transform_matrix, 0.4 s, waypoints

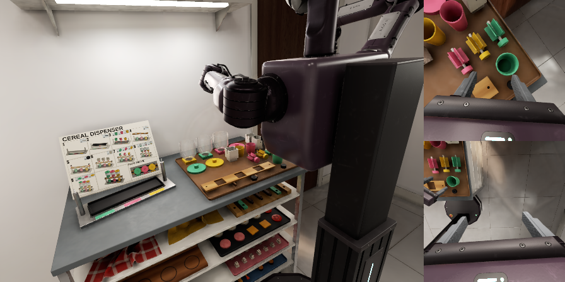R 361 -470 1210, 0 0 -100, 7 -100 0, 110. L 411 -182 906, 31 -26 -91, -65 -76 0, 68. Base. Camera -351 521 1355, 84 -40 -36, -46 -88 -8
right matrix: 0.998 0.068 0.001 0.361 0.068 -0.998 0.001 -0.470 0.001 -0.001 -1.000 1.210; gripper: 0.110
left matrix: 0.696 -0.646 0.313 0.411 -0.592 -0.763 -0.259 -0.182 0.406 -0.005 -0.914 0.906; gripper: 0.068
base: 0.000 0.000 0.000

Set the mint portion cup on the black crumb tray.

left matrix: 0.636 -0.710 0.303 0.420 -0.644 -0.705 -0.299 -0.231 0.425 -0.005 -0.905 0.887
